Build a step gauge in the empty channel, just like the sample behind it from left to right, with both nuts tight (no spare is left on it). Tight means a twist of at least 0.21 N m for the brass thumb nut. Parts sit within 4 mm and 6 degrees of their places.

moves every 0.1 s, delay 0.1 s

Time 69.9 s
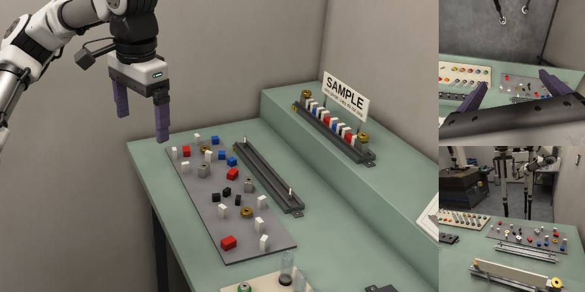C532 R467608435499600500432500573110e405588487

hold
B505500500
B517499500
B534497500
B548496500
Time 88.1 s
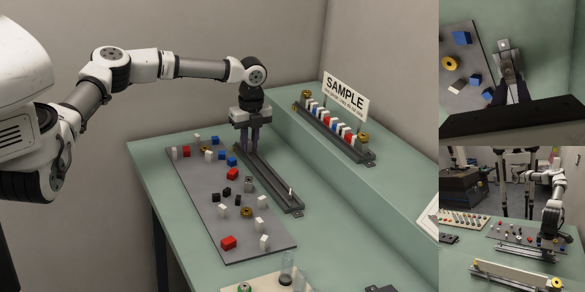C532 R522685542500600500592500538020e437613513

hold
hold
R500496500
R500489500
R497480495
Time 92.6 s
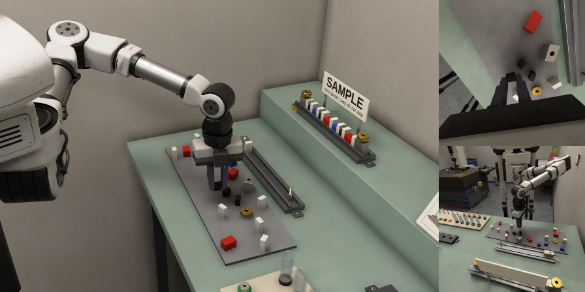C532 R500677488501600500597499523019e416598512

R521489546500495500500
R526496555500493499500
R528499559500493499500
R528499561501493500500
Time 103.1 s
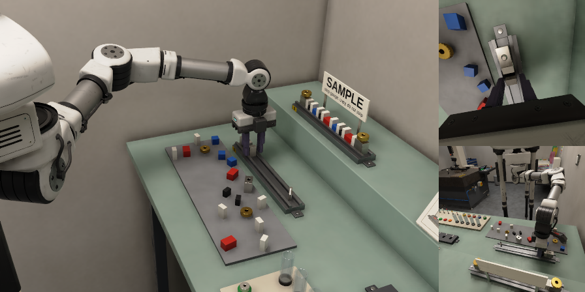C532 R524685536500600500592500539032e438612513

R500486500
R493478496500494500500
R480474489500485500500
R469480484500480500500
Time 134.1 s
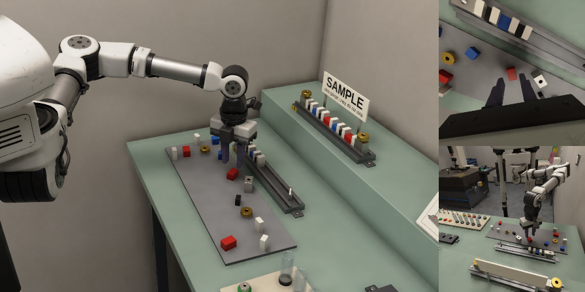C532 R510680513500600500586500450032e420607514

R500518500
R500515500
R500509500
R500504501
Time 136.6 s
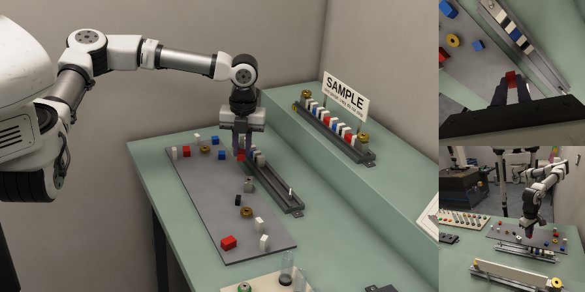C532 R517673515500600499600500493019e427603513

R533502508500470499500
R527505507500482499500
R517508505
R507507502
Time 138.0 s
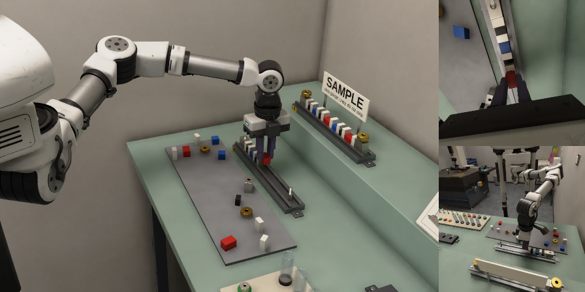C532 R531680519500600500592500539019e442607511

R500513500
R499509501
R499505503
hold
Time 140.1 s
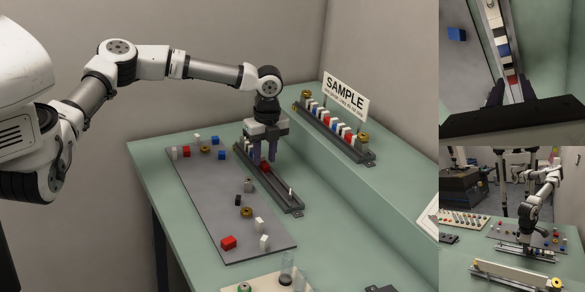C532 R530681520500600500593500536032e441607511

R462486529500539501500
R456496532500547501500
R456500532500550500500
R457501532500550500500
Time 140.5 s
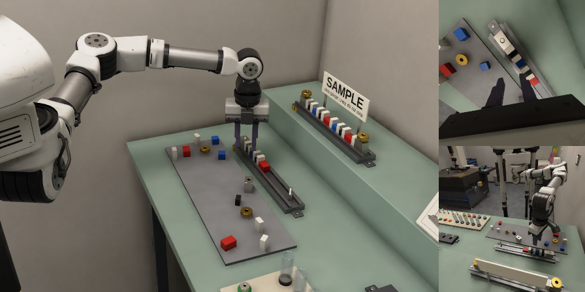C532 R516675531500600500599500488032e428606513

R456500533501550500500
R455500533501547501500
R455500533501541501500
R460503530500529501500
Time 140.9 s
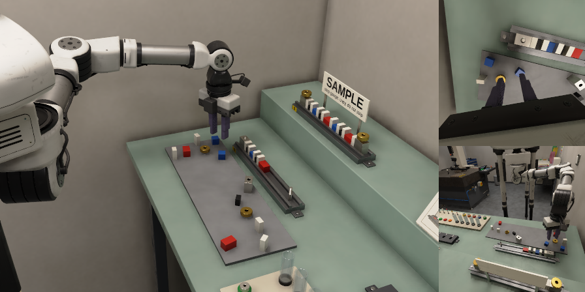C532 R498675544500600500569500427032e413608515

R466506526500514500500
R476510518500504500500
R487512510
R495510503
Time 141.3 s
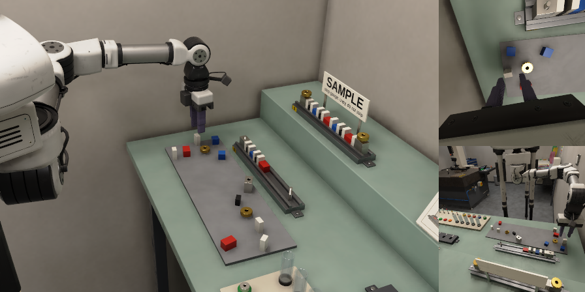C532 R484677554500600500548499412032e403611514

R499505501
R500501500
hold
hold
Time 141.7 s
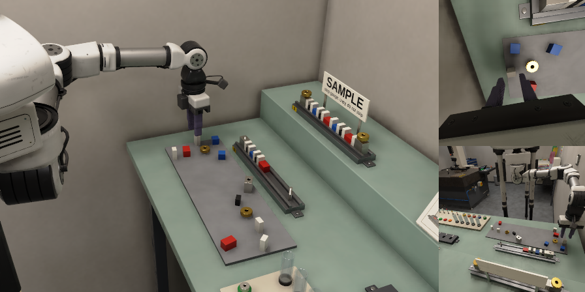C532 R483680555500600500548500412032e403612514

hold
R501504500500501500500
R501509500
R501515500
R500517500
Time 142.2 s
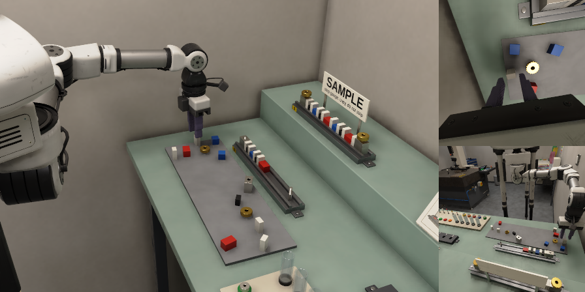C532 R483682555500600500547500412032e403613514

R500514499
R500509500
hold
hold
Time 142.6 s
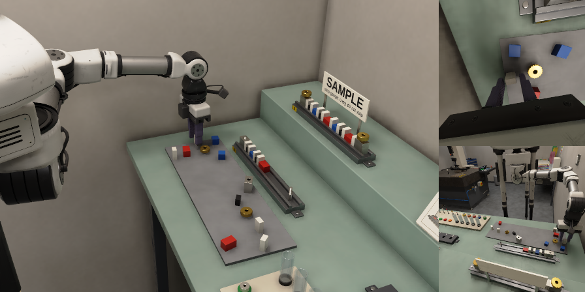C532 R483687555500600500547500412032e403616515

R500500500
hold
hold
R500500500500500500479
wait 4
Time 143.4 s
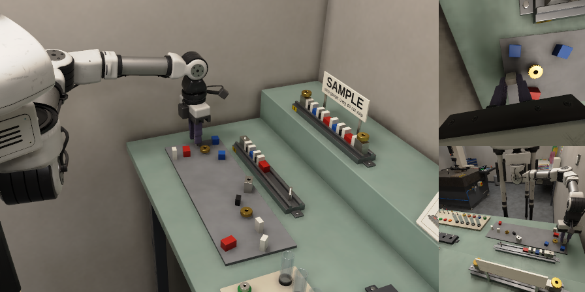C532 R483687555500600500547500412020e403616515

hold
R500496500
R500488500
R502477498500498500500
R504466496500494500500
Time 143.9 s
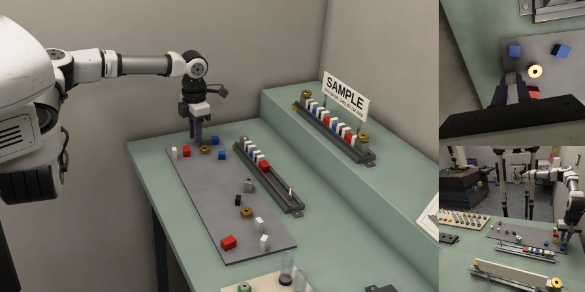C532 R483685555500600500547500412019e403615515

R513466488500487500500
R526475478500477500500
R537488469499467500500
R542496465499459500500e529494501
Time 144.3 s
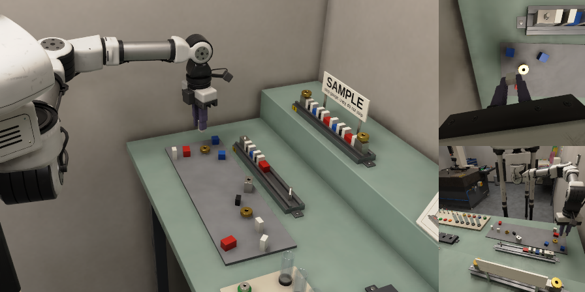C532 R489673550500600500562500422019e406608514

R543499464499454500500
R543500464500453499500
R543500464500453499500
R545500463499453499500
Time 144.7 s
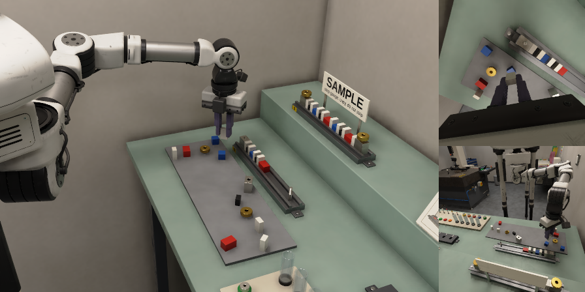C532 R506672536500600500596500471019e419605514

R544499463499457500500
R542500465499466500500
R536501469500477499500
R530503475500489499500
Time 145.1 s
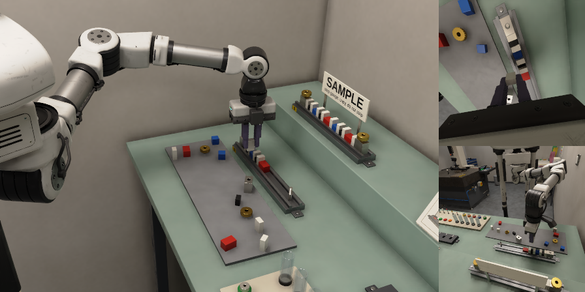C532 R523672522500600500596500529019e435602511

R522505482
R513507489
R505507496500500500500
R501504499
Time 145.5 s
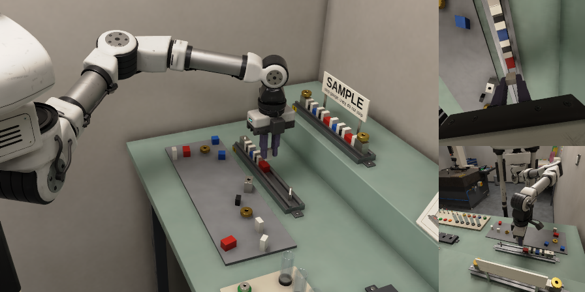C532 R533674514500600500593500538019e443603509

hold
hold
hold
hold
R500505500
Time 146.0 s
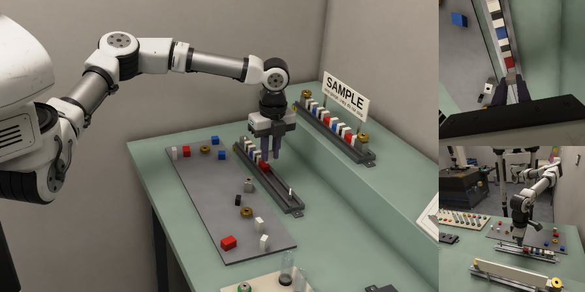C532 R533675513500600500592500538019e444604509

R500512500
R500518500
R500519500
R500516500
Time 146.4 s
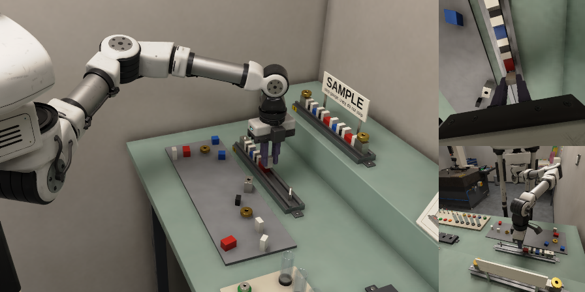C532 R533680513500600500592500538019e444605510

R500512500500499500500
R500508502
R499505503
hold
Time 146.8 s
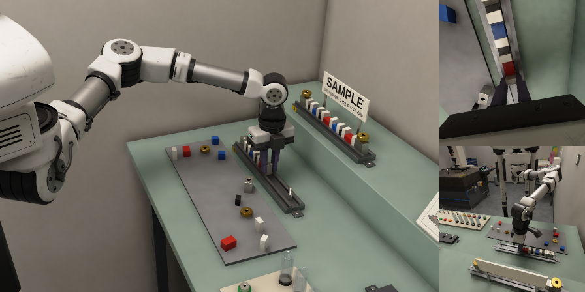C532 R533685514500600500592500539019e445608510

hold
hold
hold
R500501500500500500514
R500501500500500500513
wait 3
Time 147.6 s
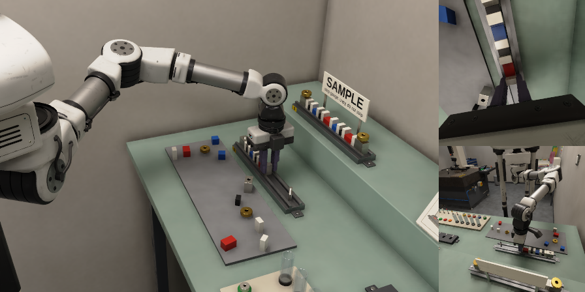C532 R533685514500600500592500539027e445608510

hold
R500498500
R500491500
R498483501500501500500
R489477508500505500500
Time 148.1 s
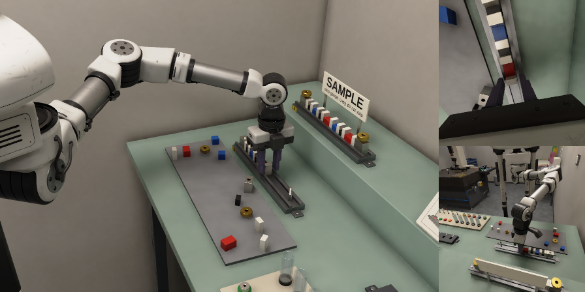C532 R533684514500600500592500539032e444608510

R478476516500511500500
R463483528500518500500
R453492535500522500500
R451499537500521501500
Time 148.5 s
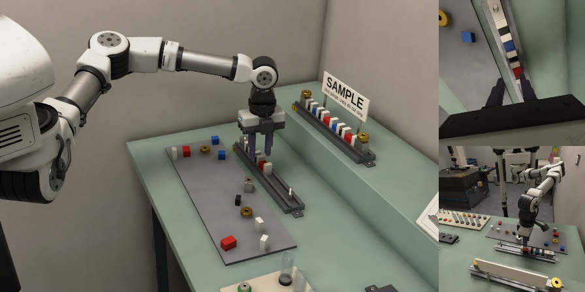C532 R525675520500600500597500525032e436604511

R456501532500518501500
R464505526501511500500
R472509521
R483511513
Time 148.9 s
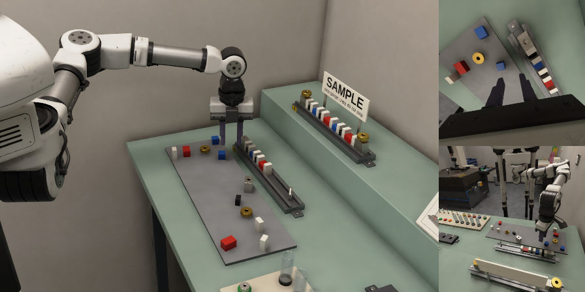C532 R507676533500600500600500501032e419604514

R493511506500500501500
R499507501
R500503500
hold
